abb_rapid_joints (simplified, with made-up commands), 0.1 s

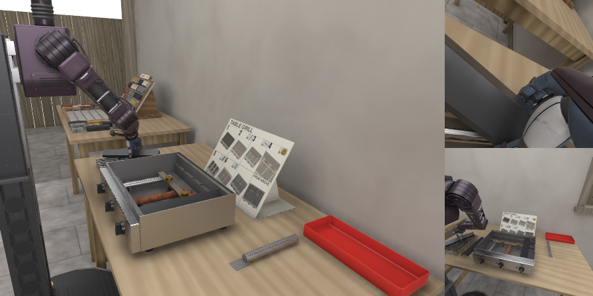R joints 40 -8 -90 62 30 -39 20, 370 237 24, -1 1 -100, 44 90 0, 53, tips 13 6 105, 17 71 106, 3 71 105, -10 71 102, -23 67 92. Torso joints 815. Base. Camera 3 -1243 537, 49 81 -31, 86 -51 3
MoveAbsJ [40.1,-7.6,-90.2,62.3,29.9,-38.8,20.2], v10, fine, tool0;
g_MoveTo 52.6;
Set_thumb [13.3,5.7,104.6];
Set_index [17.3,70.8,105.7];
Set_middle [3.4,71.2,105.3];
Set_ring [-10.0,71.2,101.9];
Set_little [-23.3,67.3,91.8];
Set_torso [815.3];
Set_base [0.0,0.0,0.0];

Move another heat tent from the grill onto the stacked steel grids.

MoveAbsJ [40.0,-7.4,-90.2,62.7,29.7,-39.0,20.3], v20, fine, tool0;
g_MoveTo 37.7;
Set_thumb [13.6,30.6,100.9];
Set_index [17.7,57.2,104.3];
Set_middle [3.0,63.9,104.3];
Set_ring [-10.4,67.9,102.3];
Set_little [-22.3,66.3,91.8];
